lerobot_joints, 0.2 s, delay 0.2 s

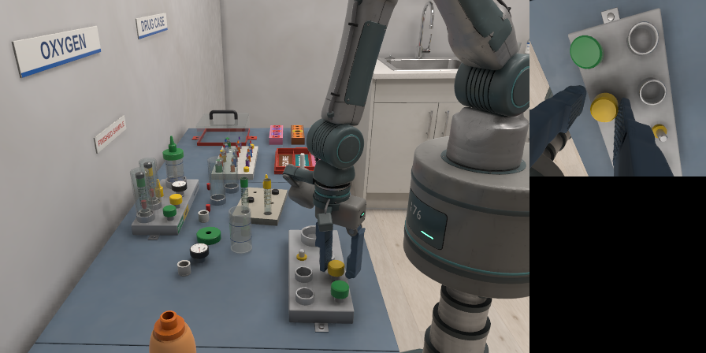R joints -15 38 127 0 15 153, 438 106 58, 0 0 -100, 67 -74 0, 41. Torso joints 238. Base. Camera 722 763 549, -22 -89 -40, -97 24 -2
{"j1.pos": -14.7, "j2.pos": 38.2, "j3.pos": 126.7, "j4.pos": -0.4, "j5.pos": 14.8, "j6.pos": 153.0, "grip.pos": 45, "t1.pos": 238.5, "forward.pos": 0.0, "left.pos": 0.0, "turn_left.pos": 0.0}

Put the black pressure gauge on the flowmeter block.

{"j1.pos": -14.5, "j2.pos": 38.1, "j3.pos": 126.8, "j4.pos": -0.4, "j5.pos": 14.8, "j6.pos": 153.3, "grip.pos": 45, "t1.pos": 238.5, "forward.pos": 0.0, "left.pos": 0.1, "turn_left.pos": 0.0}
